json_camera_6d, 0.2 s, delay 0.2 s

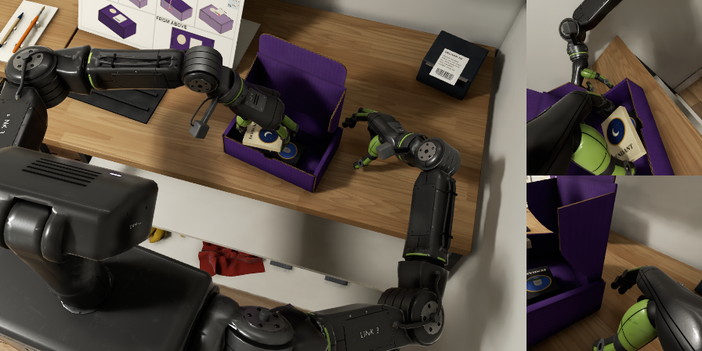R 197 -69 1220, -50 32 81, -13 -95 29, 80, tips 15 0 124, 24 94 125, 6 94 125, -10 40 66, -22 39 60. L 2 -85 1145, 5 32 95, -97 -22 13, 75, tips 16 -3 125, 24 -93 126, 6 -93 125, -10 -43 56, -22 -42 51. Base. Camera 1068, 1 -49 -87
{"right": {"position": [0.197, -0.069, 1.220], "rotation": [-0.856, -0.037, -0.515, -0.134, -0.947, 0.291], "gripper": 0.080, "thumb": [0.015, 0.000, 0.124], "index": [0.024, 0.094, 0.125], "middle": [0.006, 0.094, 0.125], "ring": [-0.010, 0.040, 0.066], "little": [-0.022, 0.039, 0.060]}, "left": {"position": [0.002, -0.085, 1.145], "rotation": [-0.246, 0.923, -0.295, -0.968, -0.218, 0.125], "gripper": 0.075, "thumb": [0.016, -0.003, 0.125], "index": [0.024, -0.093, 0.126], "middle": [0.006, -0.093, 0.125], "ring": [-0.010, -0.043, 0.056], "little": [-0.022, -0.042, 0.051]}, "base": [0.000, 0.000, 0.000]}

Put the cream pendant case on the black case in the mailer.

{"right": {"position": [0.197, -0.069, 1.220], "rotation": [-0.857, -0.037, -0.515, -0.134, -0.947, 0.291], "gripper": 0.080, "thumb": [0.015, 0.000, 0.124], "index": [0.024, 0.094, 0.125], "middle": [0.006, 0.094, 0.125], "ring": [-0.010, 0.040, 0.066], "little": [-0.021, 0.039, 0.060]}, "left": {"position": [0.041, -0.086, 1.154], "rotation": [-0.457, 0.853, -0.251, -0.884, -0.405, 0.234], "gripper": 0.060, "thumb": [0.015, -0.013, 0.125], "index": [0.024, -0.088, 0.126], "middle": [0.006, -0.088, 0.125], "ring": [-0.010, -0.043, 0.056], "little": [-0.022, -0.042, 0.051]}, "base": [0.000, 0.000, 0.000]}
